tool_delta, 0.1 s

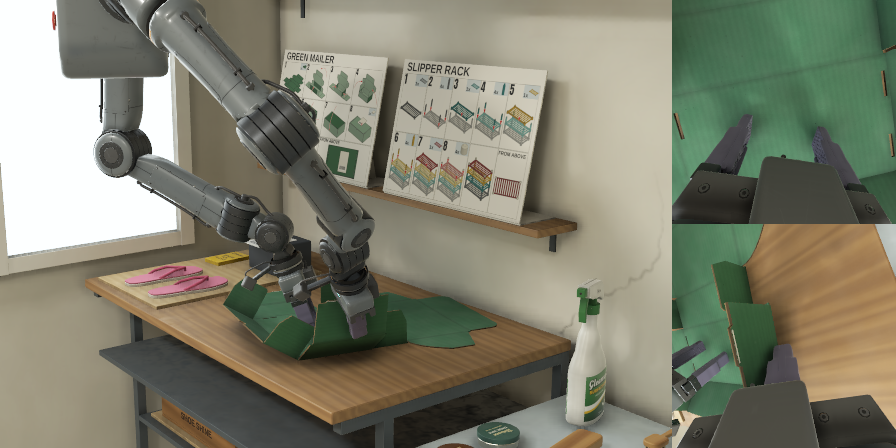R 39 616 1792, 12 87 48, 36 41 -83, 0. L -55 676 2003, 34 94 1, 3 0 -100, 75. Base. Camera 695, 0 23 97, 100 0 0

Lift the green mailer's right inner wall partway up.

R503466492500500500500 L496500507500500500499 B500500500
